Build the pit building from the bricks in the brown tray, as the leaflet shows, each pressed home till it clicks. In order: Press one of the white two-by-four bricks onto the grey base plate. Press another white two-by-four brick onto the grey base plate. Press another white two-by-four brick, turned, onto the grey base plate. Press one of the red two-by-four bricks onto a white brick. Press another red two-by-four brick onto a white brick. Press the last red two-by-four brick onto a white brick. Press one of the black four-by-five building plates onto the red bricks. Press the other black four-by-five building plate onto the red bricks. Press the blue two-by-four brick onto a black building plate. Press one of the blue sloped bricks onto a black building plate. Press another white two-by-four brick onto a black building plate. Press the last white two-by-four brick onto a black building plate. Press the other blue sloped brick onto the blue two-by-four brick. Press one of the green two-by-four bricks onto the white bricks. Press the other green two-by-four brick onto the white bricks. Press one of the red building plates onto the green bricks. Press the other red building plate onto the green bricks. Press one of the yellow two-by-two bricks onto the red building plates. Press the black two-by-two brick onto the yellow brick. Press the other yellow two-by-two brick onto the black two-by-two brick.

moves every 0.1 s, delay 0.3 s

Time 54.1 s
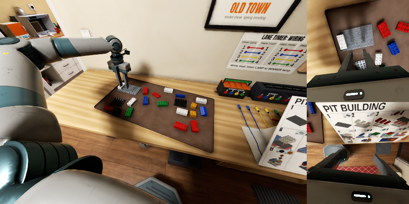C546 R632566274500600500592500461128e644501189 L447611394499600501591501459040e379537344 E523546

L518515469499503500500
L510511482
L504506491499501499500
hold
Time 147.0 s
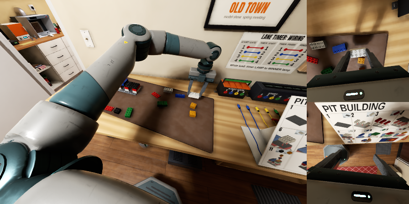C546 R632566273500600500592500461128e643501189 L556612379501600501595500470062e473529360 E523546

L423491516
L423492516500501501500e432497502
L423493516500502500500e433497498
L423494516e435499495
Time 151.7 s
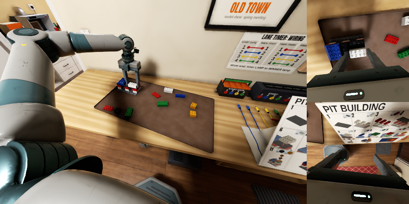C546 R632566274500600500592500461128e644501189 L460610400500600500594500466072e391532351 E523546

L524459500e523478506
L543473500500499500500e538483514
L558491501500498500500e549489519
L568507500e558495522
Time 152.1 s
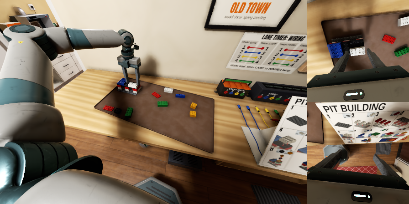C546 R632566273500600500592500461128e644501189 L462602400500600500594500466072e394527351 E523546

L571515501500498500500e562501522
L571518501500498500500e564504520
L570521500500498499500e565508518
L569523500500498499500
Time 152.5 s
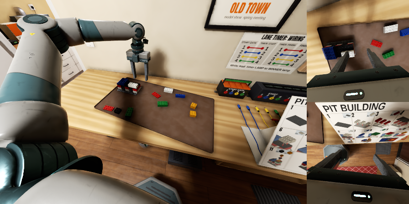C546 R632566274500600500592500461128e644501189 L478598401500600500595500467072e406524356 E523546

L567526501
L562527501501498499500
L555528501
L540526500e542517504
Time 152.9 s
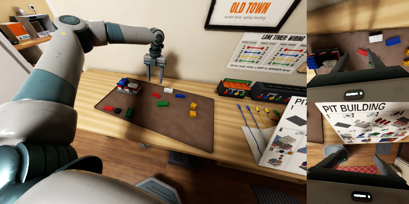C546 R632566273500600500592500461128e644501189 L502605401499600499595500470072e427526362 E523546

L526522500e530513502
L513514500
hold
hold
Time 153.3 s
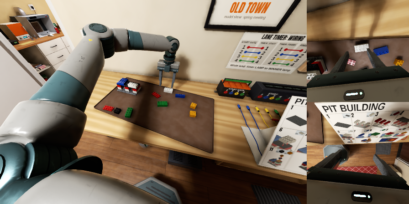C546 R632566273500600500592500461128e643501189 L522615402500600500596500471072e447532365 E523546

hold
hold
L498501499500499500503
L498503499
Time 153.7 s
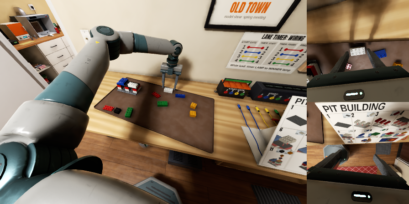C546 R632566273500600500592500461128e644501189 L524617402500600500596500471072e449533365 E523546

L498508499500500500500
L498512499
L498513499
L499511499
L499506500
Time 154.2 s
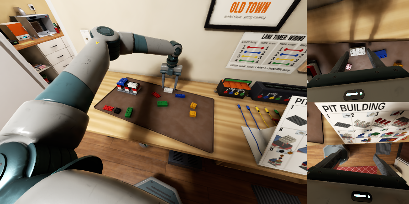C546 R632566273500600500592500461128e644501189 L524619402500600500596500472075e449534365 E523546

hold
hold
L499499499500500500460
L499499499500500500460
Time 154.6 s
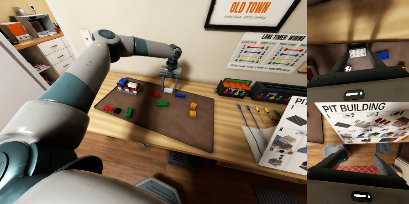C546 R632566273500600500592500461128e644501189 L524623402500600500596500472075e449536365 E523546

L499500499500500500460
L499500499500500500490
L498499500500500500490
L498499500500500500490
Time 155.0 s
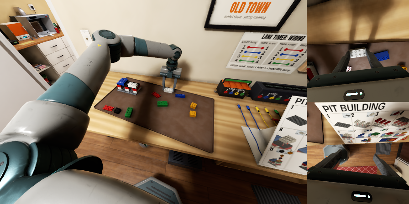C546 R632566273500600500592500461128e644501189 L524623402500600500596500471062e449536365 E523546

hold
L499499499
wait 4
L495486500
L489473501
L470464503500501499500e473480497
L450464504
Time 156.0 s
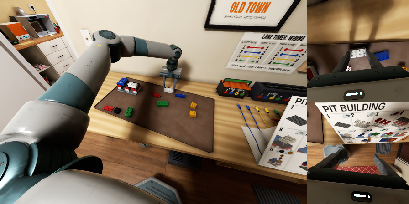C546 R632566273500600500592500461128e644501189 L524623402499600500596501471062e449536365 E523546

L434469506500502500500
L427473507499502500500
L425476507e441491490
L425479508499502500500e442493487
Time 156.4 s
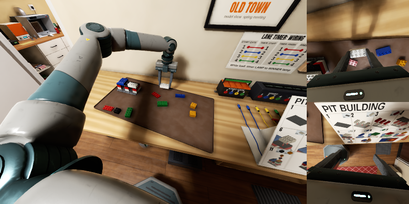C546 R632566273500600500592500461128e643501189 L511611404500600501596500470062e435529364 E523546

L425482507e443496485
L425485507500502501500e446500484
L428493507500502501500e450505484
L436502506500502501500e459507486
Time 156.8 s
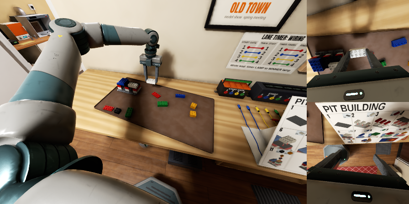C546 R632566273500600500592500461128e644501189 L490604406501600500595499468062e420527361 E523546

L456513504
L477519502
L492515500
L498509499
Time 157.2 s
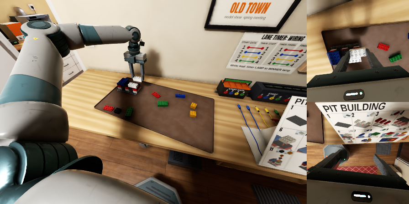C546 R632566273500600500592500461128e644502189 L466604409500600500594500466062e400529355 E523546

hold
hold
hold
hold
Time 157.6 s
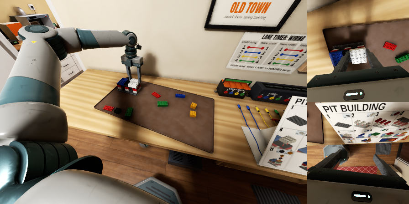C546 R632566273500600500592500461128e644501189 L463608409500600500594500466062e398531354 E523546

L499500498
L499501496
L499502496500501500500
hold
L499502498
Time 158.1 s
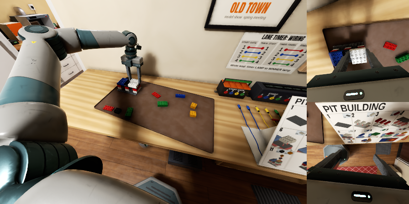C546 R632566273500600500592500461128e644501189 L463608408500600500594500466062e398531354 E523546

L499503499
L499506499
L499508499
L499512499
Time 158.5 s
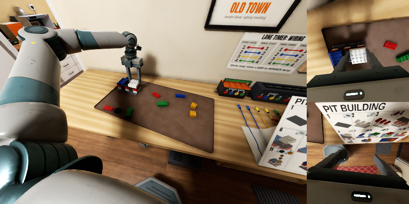C546 R632566273500600500592500461128e644501189 L463609408500600500594500465062e398531354 E523546

L499516499
L499516499
hold
hold
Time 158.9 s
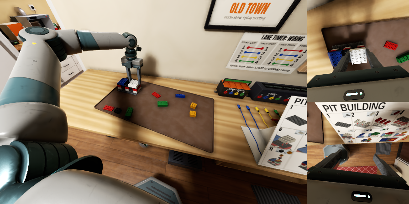C545 R632566274500600500592500461128e644502190 L463610409500600501594501465062e398532355 E523546

hold
L499508499
L499502499
L499500499
L499499499499500500510
hold
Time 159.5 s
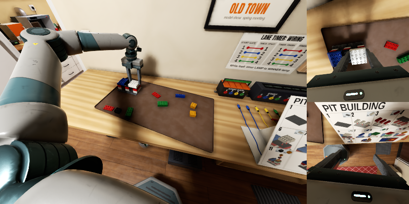C545 R633566274500600500592500461128e644501190 L463610409500600501594501465062e398532355 E523546

L499499498500500499500
hold
L499496498
L500484499e503490499
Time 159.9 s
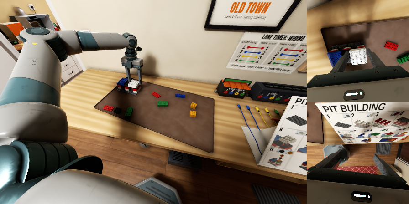C546 R633566274500600500592500461128e644501189 L463610408499600500594500466072e398532354 E523546

L502471499
L514461496500499500500
L528461492500498500500
L547474487500497500500
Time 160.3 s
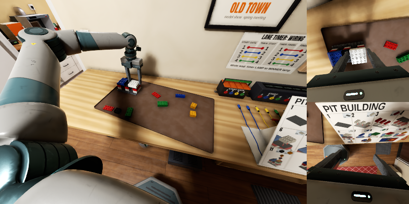C546 R632566273500600500592500461128e644501189 L463608408500600500594500465072e397530354 E523546

L561491484500496501500e545488514
L569505481500495501500e553492516
L573512480500495500500e556496516
L573515480500495499500e558500515
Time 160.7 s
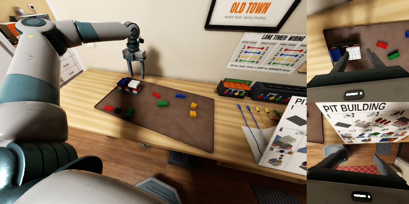C546 R632566274500600500592500461128e644501189 L474597405500600500595500468072e406525356 E523546

L572516480500495499500e560503513
L571518481500495499500e562506511
L571520481500495499500e563509509
L571521481500495499500e565510506
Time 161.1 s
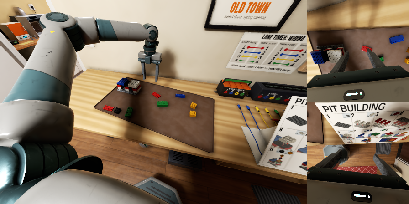C546 R632566273500600500592500461128e644501189 L497601399499600500596501473072e425523361 E523546

L570522481500495499500
L566523482501495499500
L559523484501496499500
L545521487501497499500
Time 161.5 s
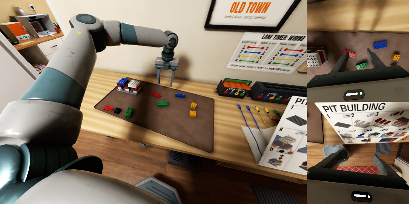C546 R632566273500600500592500461128e644501189 L521607393499600500598500479072e446526363 E523546

L531518491500498499500
L517512495
hold
hold
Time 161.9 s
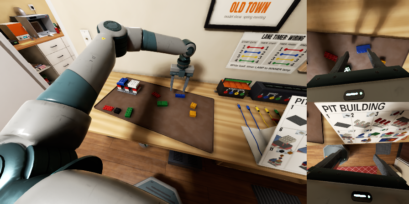C546 R632566273500600500592500461128e643501189 L540615388499600500599501484072e461531363 E523546

L499499499
Le504497499
hold
hold
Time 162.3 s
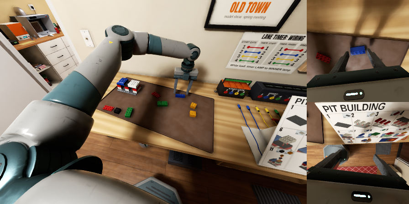C546 R632566273500600500592500461128e643501189 L543618388500600500599500484072e463532363 E523546

hold
hold
hold
hold
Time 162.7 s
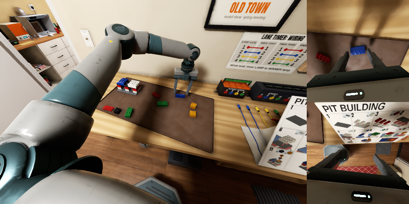C546 R632566273500600500592500461128e643501189 L543618388500600500599500484072e464531363 E523546

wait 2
L498500500500500500503
L498502500
L498507500
L498512499
L498513499
L498511499
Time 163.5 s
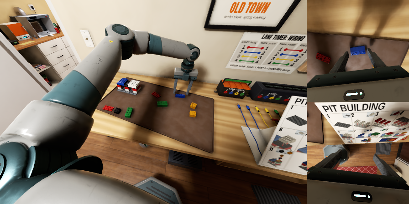C546 R632566273500600500592500461128e643501189 L543618388500600500599500484075e464531363 E523546

L498507499
hold
hold
L499499500500500500460
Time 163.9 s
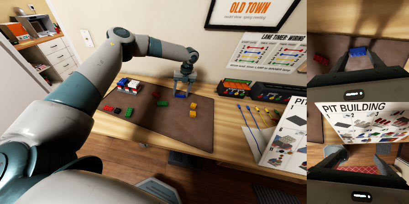C546 R632566273500600500592500461128e643501189 L543622388500600500599500484075e464534363 E523546

L499499500500500500460
L499499500500500500460
L499499499500500500490
L499499499500500500490
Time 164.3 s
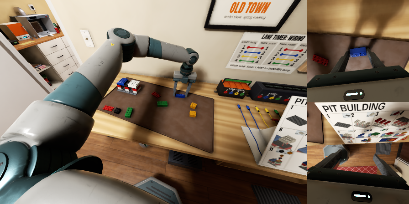C546 R632566273500600500592500461128e643501189 L543623388500600500599500484062e464534363 E523546

L499499499500500500490
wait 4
L496485500501499500500
L490471502501496500500
L473463505500490499500
L456466509500483499500e460478501
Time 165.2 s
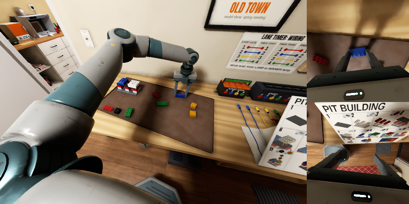C546 R632566273500600500592500461128e643501189 L543623388500600500599500484062e464535363 E523546

L443473512499478500500e450480500
L437478514499476500500e448483499
L435482514499475500500e447487498
L435484514500475501500e447490496
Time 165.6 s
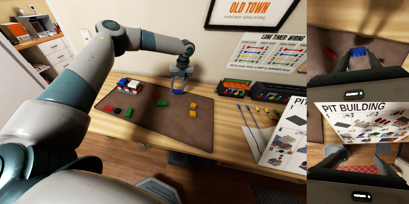C546 R632566273500600500592500461128e643501189 L534612390500600501600500497062e456529363 E523546

L434486514500475501500e448492494
L434488513500474501500e449494492
L434488514500474500500e449495490
L434489514499474500500e451497489
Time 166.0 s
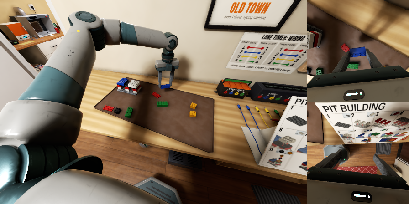C546 R632566273500600500592500461128e644502189 L511606395500600500596500529062e433522362 E523546

L434490514499475500500e453498488
L434492515500474500500e454500487
L434493514500474500500e456502486
L434494514500474500500e458503485
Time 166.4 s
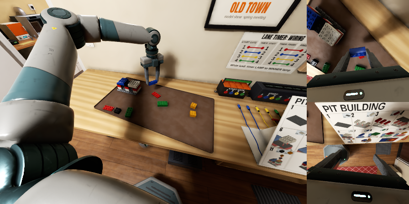C546 R632566273500600500592500461128e644501189 L492603400500600500585500553062e420521359 E523546

L434495514500474501500
L434497514500475501500
L437499514500476501500
L442502512500478500500e469517489
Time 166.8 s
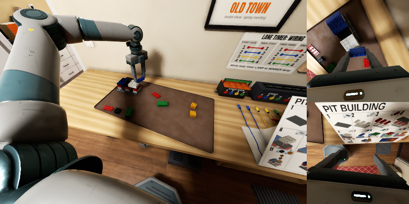C546 R632566273500600500592500461128e644502189 L470601405501600500565500576062e404521354 E523546

L454505510500482500500e476517492
L467508507500487500500
L481507503
L492503501500497501500
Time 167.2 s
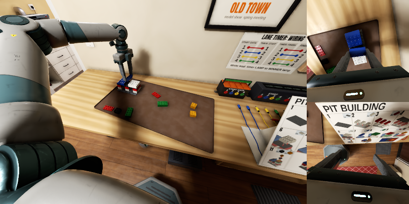C546 R632566274500600500592500461128e644501189 L450601409501600500543500590062e392524349 E523546

hold
L499499499
hold
hold
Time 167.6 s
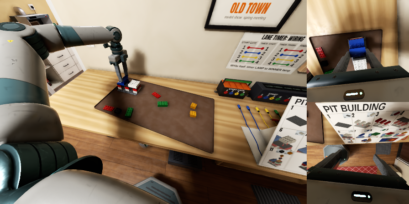C546 R632566274500600500592500461128e644502189 L444603411500600500534500594062e387528347 E523546

L500501499
L500503498
L500504498
L500505499
L500506499
L500508499
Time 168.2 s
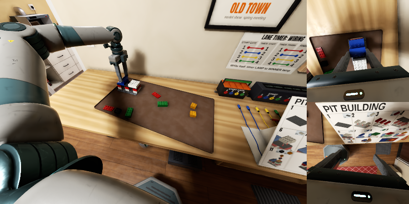C546 R632566274500600500592500461128e644502189 L444604411500600500534500594062e387528347 E523546

L499512499
L499516499
L499516499
L499515499
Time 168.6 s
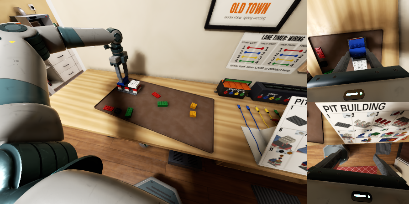C545 R632566274500600500592500461128e644502189 L444605411500600500534500594062e387529348 E523546

hold
hold
L499508499
L499502499
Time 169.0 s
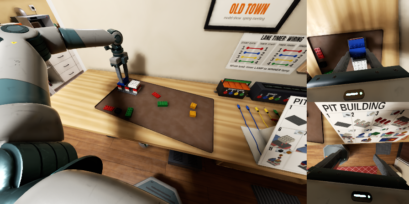C545 R633566274500600500592500461128e644502191 L444606412500600500534500594062e387530349 E523546

L499500499
L499499499500500500510
hold
hold
hold
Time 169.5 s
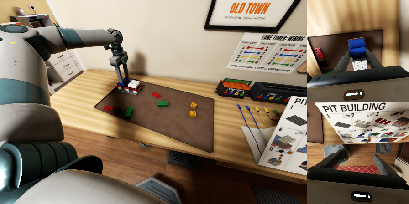C546 R633566274500600500592500461128e644501190 L444606411500600500534500594067e387529348 E523546

L499496498
L500485498
L500473497500501500500
L503465489500507500500e500485495
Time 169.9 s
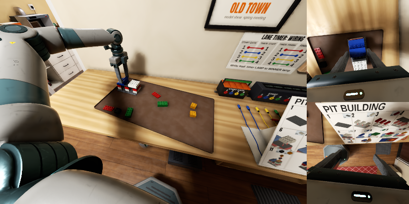C546 R632566274500600500592500461128e644502189 L444606411500600500534500594072e387529348 E523546

L505467477500513500470e495486492
L509479465500521500500e489491489
L510493457500526500500
L512505452499529500500
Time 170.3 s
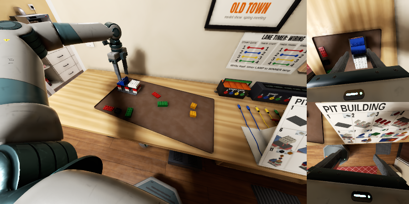C546 R632566273500600500592500461128e644501189 L444598409500600500538500592072e386527346 E523546

L512510451499530500500
L512513451499531500500
L512515450499531500500
L512517450499530500500e491506495
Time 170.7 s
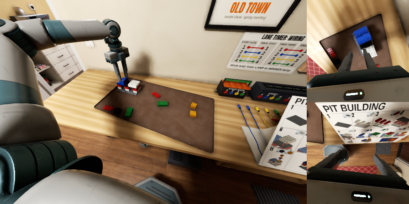C546 R632565274500600500592500461128e644501189 L448595393500600501566500575042e380526342 E523546

L513518450499530500500e492505496
L513519451499530499500e496505498
L512520451499530500500
L512521452499529500500
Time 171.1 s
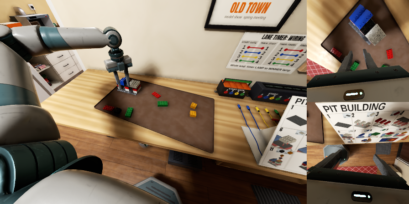C546 R633566274500600500592500461128e644501189 L452600379500600501586500551042e377528340 E523546

L511522453499529500500
L511523456499527499500
L510524461499524499500
L507522469500518499500
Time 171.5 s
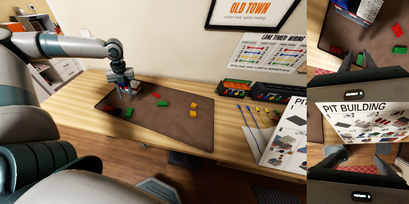C546 R633566274500600500592500461128e644501189 L457608362499600501599501515042e376530340 E523546

L505520479500512500500
L502513488500507500500
hold
hold
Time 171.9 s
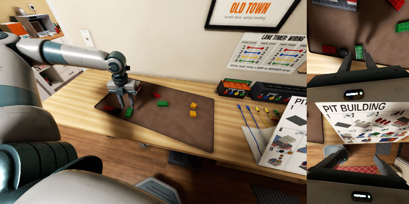C546 R633566274500600500592500461128e644501189 L460615352500600501600500493042e376533341 E523546

hold
hold
L500506499
L500513499e502503503
L499516499e502503503
